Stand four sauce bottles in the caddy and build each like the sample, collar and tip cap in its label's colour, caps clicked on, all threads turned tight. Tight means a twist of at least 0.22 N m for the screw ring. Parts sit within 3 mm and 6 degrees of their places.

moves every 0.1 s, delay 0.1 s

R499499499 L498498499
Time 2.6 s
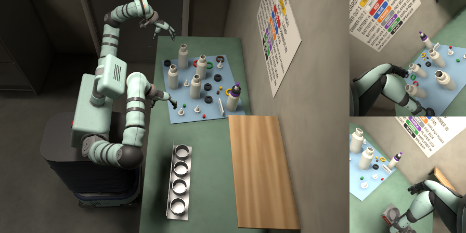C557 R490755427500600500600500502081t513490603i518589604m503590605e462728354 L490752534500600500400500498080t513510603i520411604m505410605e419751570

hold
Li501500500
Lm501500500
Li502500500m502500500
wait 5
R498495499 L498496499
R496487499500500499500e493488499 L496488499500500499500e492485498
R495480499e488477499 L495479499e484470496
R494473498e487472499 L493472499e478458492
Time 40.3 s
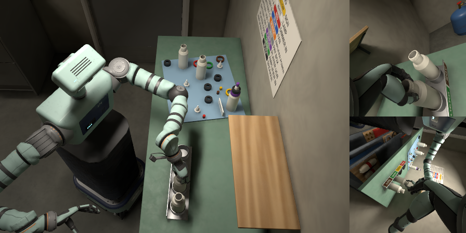C557 R424768306576553462544500590081t513490603i518589604m503590605e317761327 L508790358500600500435500576025t512482604i520445605m506442605e507761448

hold
L500500502t503479494i498511497m499510496
Lt501493499i499504499m500504499
Lt500501500i500499500m500499500
L500499501i500499500
Lt500501500i500498500m500498500
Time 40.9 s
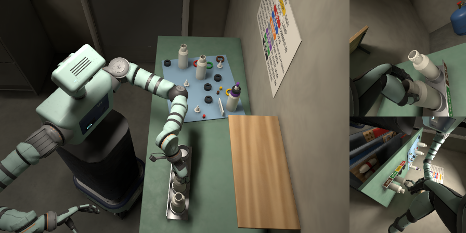C557 R424768306576553462544500590081t513490603i518589604m503590605e317761327 L508790358500600500435500576030t512485605i520443605m506441605e507761448

Lt500501500i500498500m500497500
Lt500504500i500493500m500494500
Lt500509499i500488500m500490500
Lt500509500i500488500m500490500
Lt500505500
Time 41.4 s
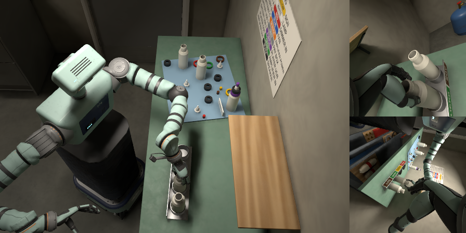C557 R424768306576553462544500590081t513490603i518589604m503590605e317761327 L508790358500600500435500576047t512492604i520432606m506431605e507761448

Lm500497500
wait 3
L499496502
L499488502
L500478503500502500500
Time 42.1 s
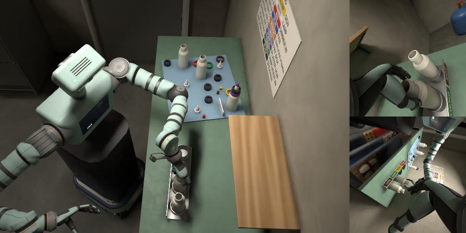C557 R424768306576553462544500590081t513490603i518589604m503590605e317761327 L508789358500600500435500576052t512493604i520429605m506428605e507760448

L502469511500507500500
L504465521500511500500
L507468533500512500500
L510474544500512500500
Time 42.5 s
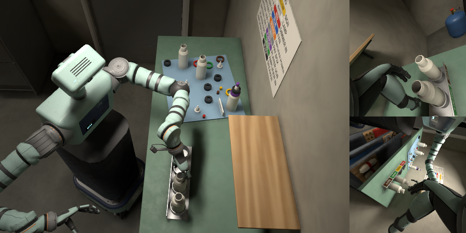C557 R424768306576553462544500590081t513490603i518589604m503590605e317761327 L510775366500600500447500585052t512493604i520429605m506428605e511754456

L511482549500512500500e510502543
L512488551501511500500e507505545
L512493551501509501500
L512496552501508501500
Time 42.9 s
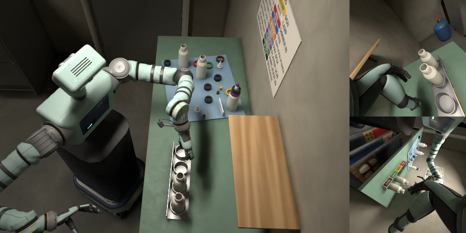C557 R424768307576553462544500590081t513490603i518589604m503590605e317761327 L515769388500600499461501592052t512493604i520429605m506428605e514755477

L511499553501507501500
L511501553501506501500
L512503552501506500500e489507547
L511505552501505500500e486507545
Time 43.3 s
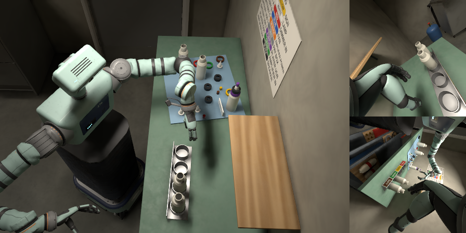C557 R424768307576553462544500590081t513490603i518589604m503590605e317761327 L520770408500600500470501595052t512493604i520429605m506428605e511757499

L511506552501503501500
L511507552
L510507553
L509507553
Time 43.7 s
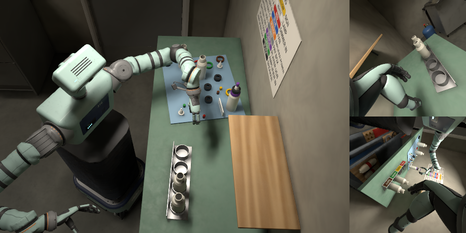C557 R424768307576553462544500590081t513490603i518589604m503590605e317761327 L526773433500600500474500596052t512493604i520429605m506428605e502757521

L509506552e471495538
L509506552501498500500e470498534
L509506552501496500500e471500529
L509506552501496500500e473510525
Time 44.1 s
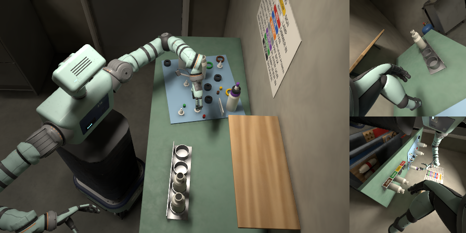C557 R424768307576553462544500590081t513490603i518589604m503590605e317761327 L530776455500600499471501596052t512493604i520429605m506428605e488756537

L509506553501495500500
L509504553501493501500
L508503552502492501500
L507503553502491500500
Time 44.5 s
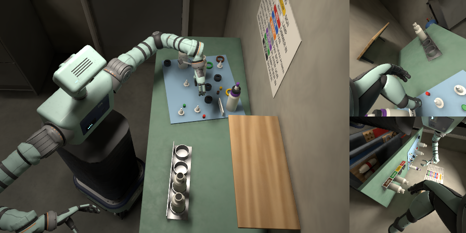C557 R425768307576553462544500590081t513490603i518589604m503590605e318762327 L535778478500600499462501593052t512493604i520429605m506428605e478765544

L507501553501490500500
L507500553501489501500
L507500553502488501500
L507499553502487500500
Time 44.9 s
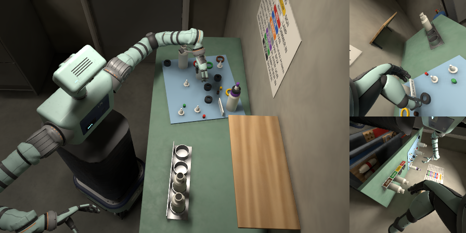C557 R424768307576553462544500590081t513490603i518589604m503590605e318762327 L538779498500600499450501587052t512493604i520429605m506428605e470769549

L506498553501485500500
L505497553501484500500
L505496551501484500500
L505496546501485501500e495499502
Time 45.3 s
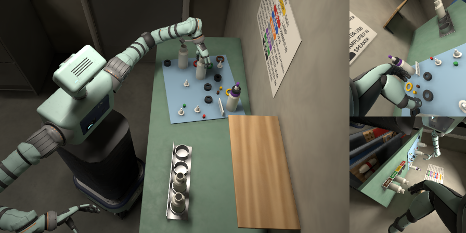C557 R424768307576553462544500590081t513490603i518589604m503590605e318762327 L541778521500600499432501574052t512493604i520429605m506428605e465770551

L503498534501488500500e499502500
L501500522501492500500e499502500
L500500512e498499501
L499499504501498500500e498499501
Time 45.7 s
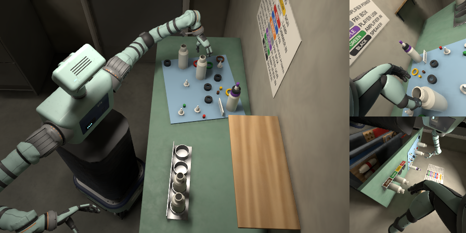C557 R425768307576553462544500590081t513490603i518589604m503590605e318761327 L543778534500600499422500563052t512493604i520429605m506428605e464770551

L499498501
hold
L499500500
L500506500
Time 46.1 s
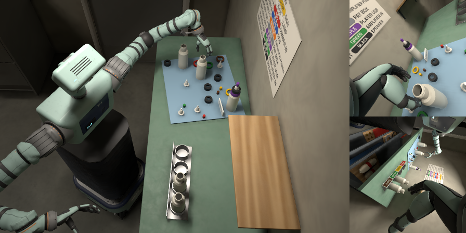C557 R425768307576553462544500590081t513490603i518589604m503590605e318761327 L543778534500600500421500562052t512493604i520429605m506428605e464770551

L500513500
L500519499
L499521500
L499517500
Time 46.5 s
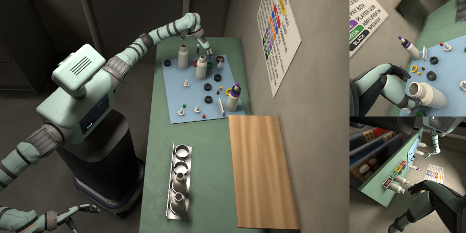C557 R425768307576553462544500590081t513490603i518589604m503590605e318761327 L543786534500600500421500562052t512493604i520429605m506428605e463776551

L499512500
L499505500
hold
hold
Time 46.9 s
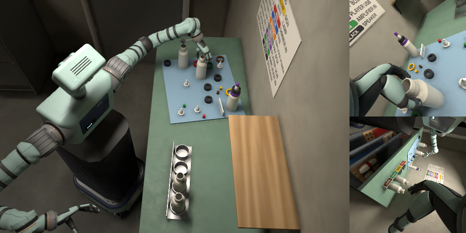C557 R424768307576553462544500590081t513490603i518589604m503590605e318761327 L543790534500600500421500562052t512493604i520429605m506428605e462778550

Lt500497500i500503500m500503500
Lt500495500i500505500m500505500
Lt500495500m500505500
Lt500495500i500505500m500505500
Lt500496500i500505500m500505500
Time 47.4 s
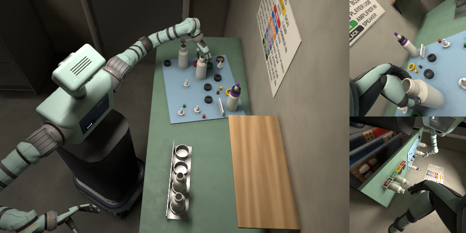C557 R425768307576553462544500590081t513490603i518589604m503590605e318761327 L543790534500600500421500562042t512488605i520434605m506434605e462778550

Lt500496500i500505500m500505500
Lt500496500i500505500m500505500
Lt500496500i500505500m500505500
Lt500496500i500505500m500505500
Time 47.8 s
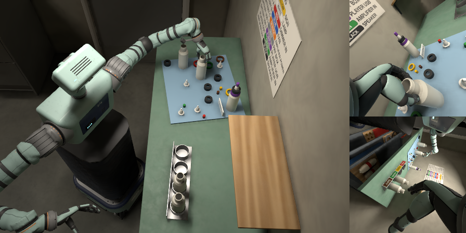C557 R425768307576553462544500590081t513490603i518589604m503590605e318761327 L543790534500600500421500562031t512484605i520440605m506440605e462778550

Lt500499500i500506500m500503500
Lt500496499i500502499m500502499
Lt501485497i499506498m499506498
Lt503474493i499510497m499510496
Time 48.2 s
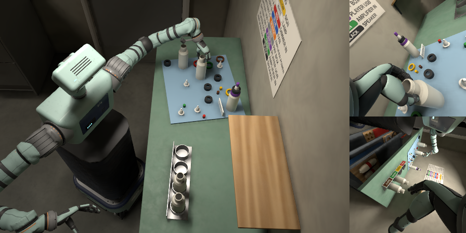C557 R425768307576553462544500590081t513490603i518589604m503590605e318761327 L543790534500600500421500562028t512482604i520443605m505442605e462778550

Lt503472491i498512496m499512495
Lt503473491i498514496m500514495
hold
L499496500501501500500i498515496
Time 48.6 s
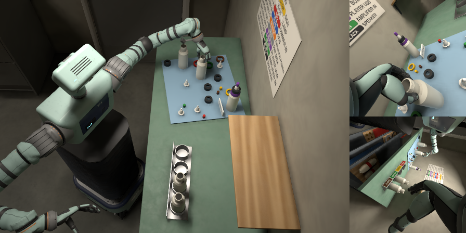C557 R425768307576553462544500590081t513490603i518589604m503590605e318761327 L543790534500600500421500562026t513481604i520442605m505442605e462778550

L499487498501504499500
L499478493500508499500
L501474479500512500500
L502475465500516500500
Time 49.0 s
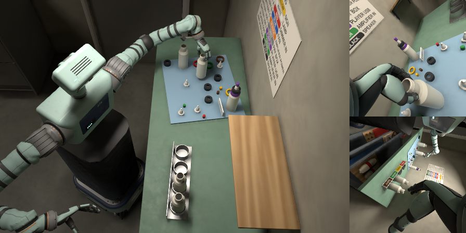C557 R424768307576553462545500590081t513490603i518589604m503590605e318761327 L544782529500600501429500571026t513481604i520443605m505442605e465772550

L502479455500518500500e520486493
L502484450500518500500
L501487448499517500500
L500489446499515500500
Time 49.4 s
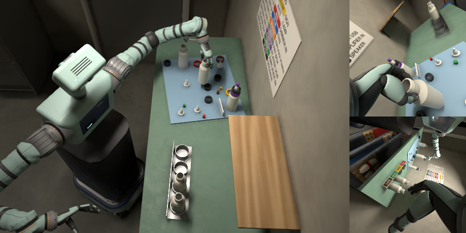C557 R425768307576553462545500590081t513490603i518589604m503590605e318761327 L545775505500600501453499588026t513481604i520443605m505442605e474765547

L499491446499513500500
L497493446499512500500
L496494446499511500500
L496494446499509499500e520485484
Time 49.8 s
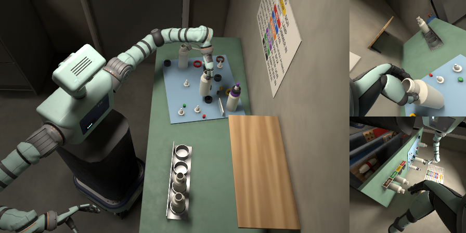C557 R424768307576553462545500590081t513490603i518589604m503590605e317761327 L544773481500600502469498595026t513481604i520443605m505442605e483756541

L495495445499507499500
L494495445498506500500
L492494446498504500500e524500476
L491495446498503499500e528511471
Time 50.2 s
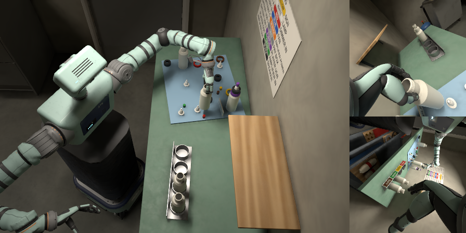C557 R425768307576553462545500590081t513490603i518589604m503590605e318761327 L542772460499600502476498597026t513481604i520443605m505442605e492752533

L489495445e527511469
L488496446499499500500e527510465
L487495446499498500500
L485493446499496499500
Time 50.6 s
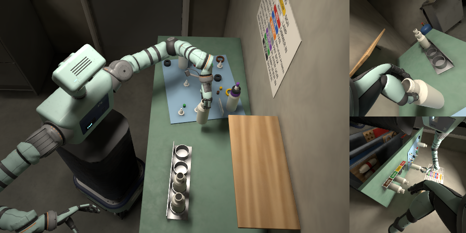C557 R425768307576553462545500590081t513490603i518589604m503590605e317761327 L537770436499600502476498597026t513481604i520443605m505442605e504755518

L483493447499494499500
L481492448498493499500
L478492449498492499500
L477492450499490499500
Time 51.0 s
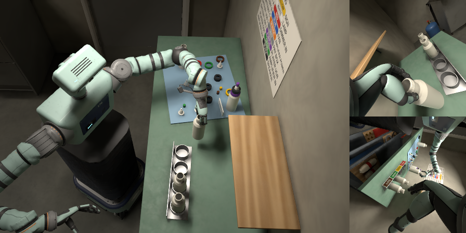C557 R424768307576553462545500590081t513490603i518589604m503590605e317761327 L529768413500600501466499594026t513481604i520443605m505442605e511754501

L476491450499489500500
L473492451499487500500e507491451
L470496454499485499500
L470501457499484499500
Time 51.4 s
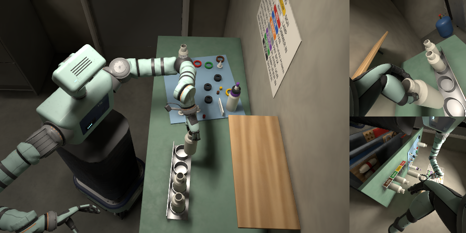C557 R424768306576553462545500590081t513490603i518589604m503590605e317761327 L517766392500600502448498585026t513481604i520443605m505442605e514748480

L475513467499484499500
L482524479498485499500
L490524491498489500500
L496519499499492500500
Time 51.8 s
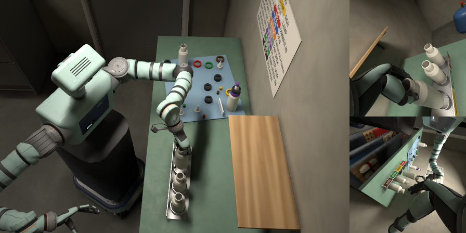C557 R424768306576553462545500590081t513490603i518589604m503590605e317761327 L509774381500600501431499572026t513481604i520443605m505442605e513748468

L499510501
hold
L499498501500500500500
hold
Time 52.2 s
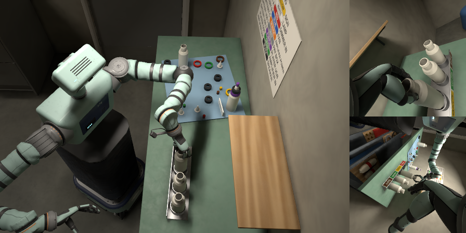C557 R424768306576553462544500590081t513490603i518589604m503590605e317761327 L509777381500600501428500569026t513481604i520443605m505442605e513749468

hold
L500499501
L500500501
L500502501
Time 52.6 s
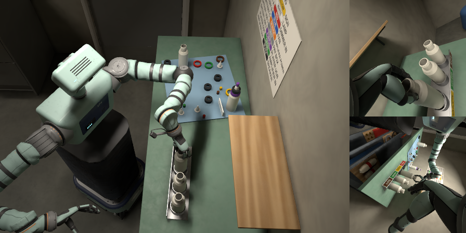C557 R424768306576553462544500590081t513490603i518589604m503590605e317761327 L509778381500600501428500569026t513481604i520443605m505442605e513749467

L500503501
L500504501
L499505502
L499504502
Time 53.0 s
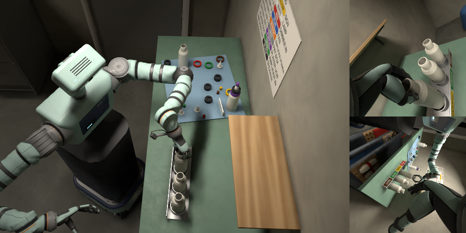C557 R424768306576553462544500590081t513490603i518589604m503590605e317761327 L509780381500600501428500569026t513481604i520443605m505442605e513751468

L500503502
L500504501
L499504501
L499504502
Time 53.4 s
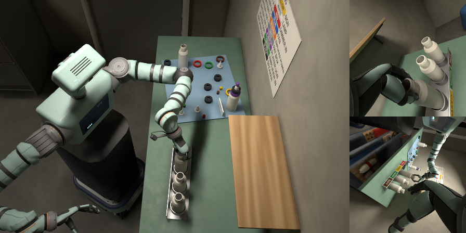C557 R424768306576553462544500590081t513490603i518589604m503590605e317761327 L509783381500600501428500570026t513481604i520443605m505442605e513752468

L500504502
L500504501
L500504501
L499504502
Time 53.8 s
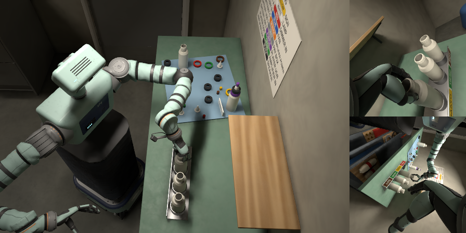C557 R424768306576553462544500590081t513490603i518589604m503590605e317761327 L510785381500600501428500569026t513481604i520443605m505442605e513754468

L499503502
L500503501
L500504501
L499504502
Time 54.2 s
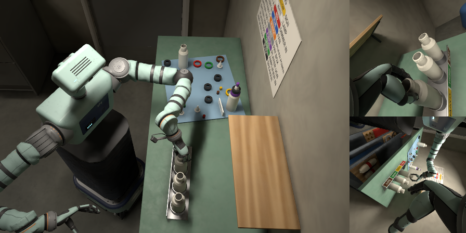C557 R424768306576553462544500590081t513490603i518589604m503590605e317761327 L510787381500600501428500569026t513481604i520443605m505442605e513755468

L499504502
L500503501
L500502501
L499502501
